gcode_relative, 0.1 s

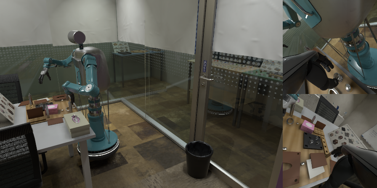R 417 -248 949, 0 1 -100, 71 71 0, 96, tips 15 -20 119, 21 113 120, 4 114 121. L 242 136 810, 0 0 -100, 24 97 0, 32, tips 15 -24 124, 24 -70 125, 7 -70 125. Base. Camera 530 2005 1517, -45 -82 -34, -87 49 -2

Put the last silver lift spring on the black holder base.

T2 G91 G1 X-0.2 Y0.6 Z-7.7 A0.0 B0.0 C0.0 S31.6
